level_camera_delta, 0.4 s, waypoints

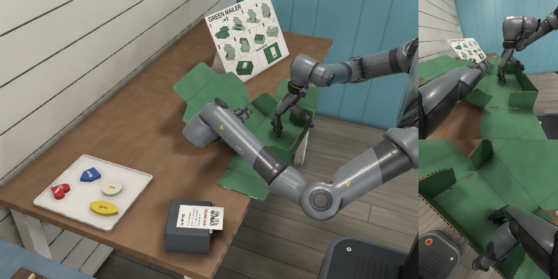R 294 855 1208, 46 88 -15, -83 48 27, 96, tips 17 -9 122, 29 106 123, 6 107 124, -18 107 121. L 108 796 1067, 55 82 16, -9 25 -96, 29, tips 58 -103 74, 34 -144 95, 6 -153 101, -22 -142 100. Base. Camera 1682, 0 60 80, 100 -1 0

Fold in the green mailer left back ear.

R502507500499500497500t500501500i500500500m500509500r500500500 L509511525510495470499t500500500i500500500m500500500r500498496
